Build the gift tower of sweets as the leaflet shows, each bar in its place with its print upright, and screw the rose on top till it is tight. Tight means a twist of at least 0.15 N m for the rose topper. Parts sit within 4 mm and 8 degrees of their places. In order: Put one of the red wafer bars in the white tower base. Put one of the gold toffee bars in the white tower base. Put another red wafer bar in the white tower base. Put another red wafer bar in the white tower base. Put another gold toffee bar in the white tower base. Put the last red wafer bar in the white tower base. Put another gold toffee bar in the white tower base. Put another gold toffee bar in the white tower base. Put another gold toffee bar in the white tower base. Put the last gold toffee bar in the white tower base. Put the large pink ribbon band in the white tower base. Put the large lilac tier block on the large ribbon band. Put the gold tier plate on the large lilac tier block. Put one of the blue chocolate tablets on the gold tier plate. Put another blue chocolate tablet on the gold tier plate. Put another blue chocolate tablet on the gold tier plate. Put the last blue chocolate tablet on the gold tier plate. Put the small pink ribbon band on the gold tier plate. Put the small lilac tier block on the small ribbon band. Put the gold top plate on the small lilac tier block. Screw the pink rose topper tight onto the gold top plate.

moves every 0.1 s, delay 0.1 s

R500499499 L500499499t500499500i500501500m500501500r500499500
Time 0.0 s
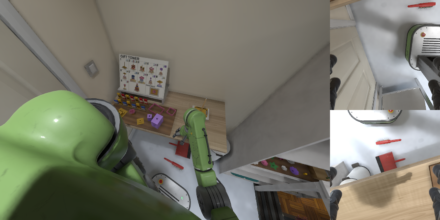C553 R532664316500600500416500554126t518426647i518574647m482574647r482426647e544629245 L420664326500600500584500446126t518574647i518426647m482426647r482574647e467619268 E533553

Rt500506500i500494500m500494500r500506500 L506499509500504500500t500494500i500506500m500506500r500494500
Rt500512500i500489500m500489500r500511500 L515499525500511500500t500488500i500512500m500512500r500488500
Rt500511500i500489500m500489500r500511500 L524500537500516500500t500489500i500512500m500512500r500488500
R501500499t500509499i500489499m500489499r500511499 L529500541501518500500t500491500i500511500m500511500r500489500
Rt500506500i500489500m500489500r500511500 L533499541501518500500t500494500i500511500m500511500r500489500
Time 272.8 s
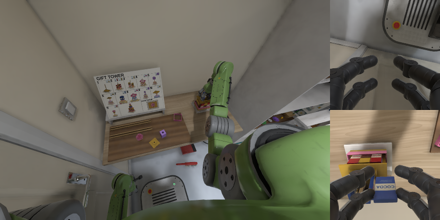C553 R577643391496598517403500477026t518479646i518521647m482523647r482477647e560602309 L444732261500600500543500410021t518518646i518482647m482482647r482518647e457636192 E486553

R524507510e511497509
R511512505m500486495e504503502
R502513501
R498509499r500514496
R498504499501500499500
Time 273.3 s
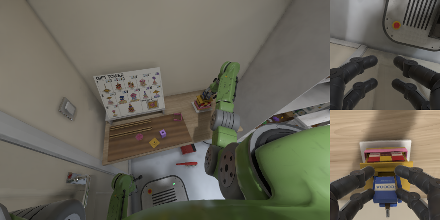C553 R584648394496598517403500477026t518479646i518521647m482522647r482477647e563602311 L444731261500600500543500410021t518518646i518482647m482482647r482518647e457636192 E486553

hold
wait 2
Rm500486495r500515495
R499499498
R498498498
R498498498
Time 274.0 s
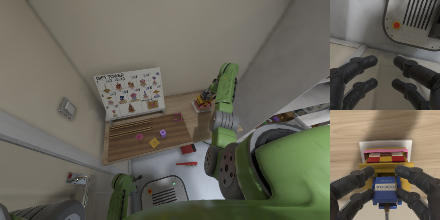C553 R584648394497598518403501477026t518479646i518521647m482522647r482477647e562602311 L444731261500600500543500410021t518518646i518482647m482482647r482518647e457636192 E486553

Rm500485495
Rr500516495
hold
R499500499
R498501499501501499500
R498503500502501498500
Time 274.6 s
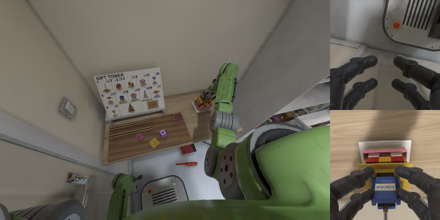C553 R583648394497598518403501477026t518479646i518521647m482522647r482477647e562603310 L444731261500600500543500410021t518518646i518482647m482482647r482518647e457636192 E486553

R499503500
R499504499
R499505499m500484495r500517494
R499507499
R500507499
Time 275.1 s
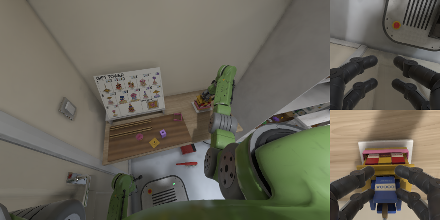C553 R583651394498598519403503478026t518479646i518521647m482522647r482478647e562605310 L444731261500600500543500410021t518518646i518482647m482482647r482518647e457636192 E486553

R500507498
hold
Rr500517494
R499499499
Rm500483495
hold
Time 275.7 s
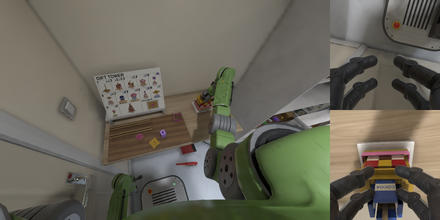C553 R583653394498598520403503478026t518479646i518521647m482522647r482478647e561606309 L444731261500600500543500410021t518518646i518482647m482482647r482518647e457636192 E486553

Rr500518494
Rt500495501i500504500m500487496r500513495
Rt500490500i500510500m500494496r500507496
Rt500485500i500515500m500501497r500499497
Rt500483500i500518500m500510499r500490499
Rt500485500i500516500m500516500r500484500
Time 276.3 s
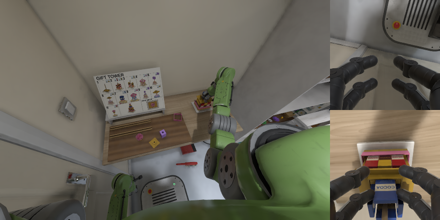C553 R583653394498598519403503478049t518467647i518532647m482524645r482477645e561606309 L444731261500600500543500410021t518518646i518482647m482482647r482518647e457636192 E486553

Rt500491500m500518501r500482501
Rm500514501r500486502
Rr500491501
hold
Rr500498500
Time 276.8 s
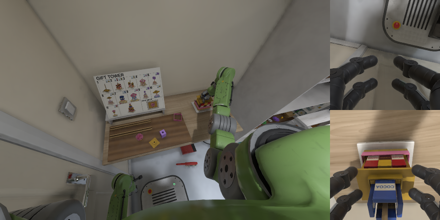C553 R583653394498598520403503478073t518455647i518545647m482544646r482456646e561606309 L444731261500600500543500410021t518518646i518482647m482482647r482518647e457636192 E486553

hold
hold
R500494499
R499480499
R495470497499501500500
R482473492498502500500
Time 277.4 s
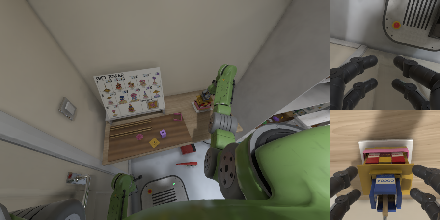C553 R583648394499598520402503478074t518455647i518545647m482544646r482455646e561605310 L444731261500600500543500410021t518518646i518482647m482482647r482518647e457636192 E486553

R467483487497504500500
R453498482496506500500
R446510478495507500500
R445519478494507500500
R445524480493508501500
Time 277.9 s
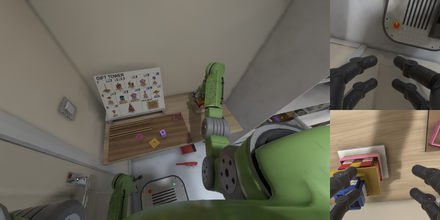C553 R559647385501599513401502489074t518455647i518545647m482544646r482455646e550607304 L444731261500600500543500410021t518518646i518482647m482482647r482518647e457636192 E486553

R446528481493508501500
R449529482494507501500
R451530483495506501500
R454528485496506501500
R463524488497504501500e488508496
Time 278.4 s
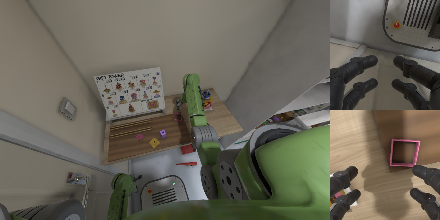C553 R532663376501600502400501502074t518455647i518545647m482544646r482455646e540615299 L444731261500600500543500410021t518518646i518482647m482482647r482518647e457636192 E486553

R474518492498502501500
R487516495499501501500
R497513498
R500506499
hold
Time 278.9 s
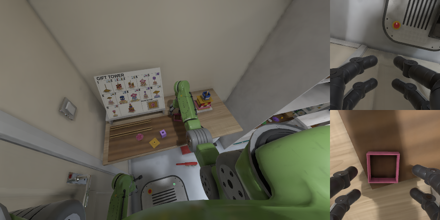C553 R525671373500600500400500504074t518455647i518545647m482544646r482455646e538618298 L444731261500600500543500410021t518518646i518482647m482482647r482518647e457636192 E486553

hold
hold
R500500499
R501500499
hold
hold
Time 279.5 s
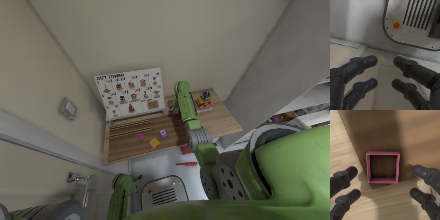C553 R525671373500600500400500504074t518455647i518545647m482544646r482455646e538618298 L444731261500600500543500410021t518518646i518482647m482482647r482518647e457636192 E486553

R502508498500502500500
R503517497500504500500
R503520498
R501518499
R500517499
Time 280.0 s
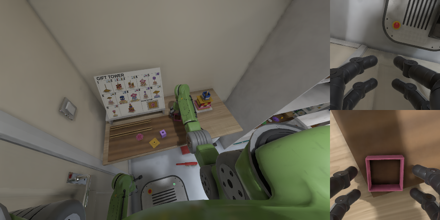C553 R526678373500600500400500508074t518455647i518545647m482544646r482455646e538621297 L444731261500600500543500410021t518518646i518482647m482482647r482518647e457636192 E486553

R500515499
R500511499
R500507499
R500503499
hold
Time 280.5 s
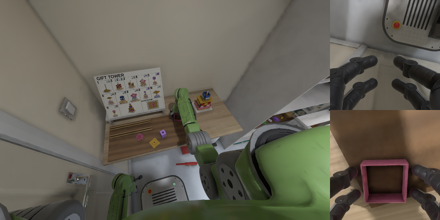C553 R526685373500600500400500508074t518455647i518545647m482544646r482455646e538623297 L444731261500600500543500410021t518518646i518482647m482482647r482518647e457636192 E486553

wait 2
Rt500505500i500495500m500495500r500505500
hold
Rt500505500m500495500r500505500
Rt500505500i500495500m500495500r500505500
Rt500505500i500495500m500495500r500505500
